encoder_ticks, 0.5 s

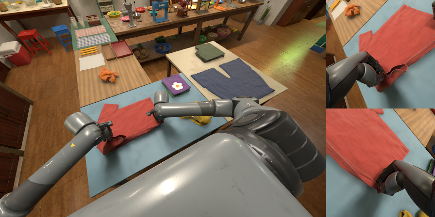R joints 21 54 -56 119 38 -78 55, 415 -163 45, -46 -7 -88, 88 12 -47, 0, tips 16 46 120, 24 56 124, 6 57 125, -13 51 121. L joints 20 51 -49 127 37 -87 59, 414 137 107, -42 3 -91, -90 9 42, 0, tips 16 -44 121, 24 -56 125, 6 -55 124, -13 -50 121. Torso joints 706. Base. Camera 113 -32 688, 49 -25 -83, -46 -89 0
2285,2658,1416,3401,2485,1163,2671,0,16,46,120,24,56,124,6,57,125,-13,51,121,2273,2631,1490,3498,2473,1053,2719,0,16,-44,121,24,-56,125,6,-55,124,-13,-50,121,706,0,0,2048

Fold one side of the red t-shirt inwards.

2298,2649,1417,3388,2512,1148,2663,0,21,69,109,23,39,116,6,46,119,-13,51,121,2301,2612,1495,3458,2513,1035,2703,0,21,-70,108,22,-37,116,6,-47,120,-13,-50,121,706,1,0,2048
